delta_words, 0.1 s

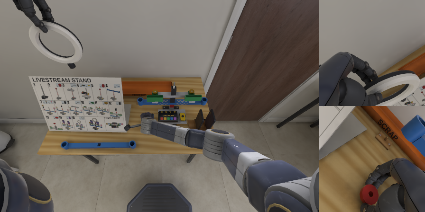R -83 789 402, 0 100 0, -18 0 98, 32, tips 14 22 124, 24 68 125, 6 69 125, -10 42 56, -22 42 51. L -362 226 470, 0 100 0, 1 0 -100, 16, tips 16 -30 125, 24 -61 126, 6 -61 125, -10 -43 56, -22 -42 51. Base. Head 0 55. Camera 803, 0 82 57, 100 0 0

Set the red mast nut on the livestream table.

R up 8 tipaway 0 open 7t500496500i500506500m500505500r500501500l500500500 L up 1 close 15t504470488i497518493m500510495r500501500l501500500 B500500500
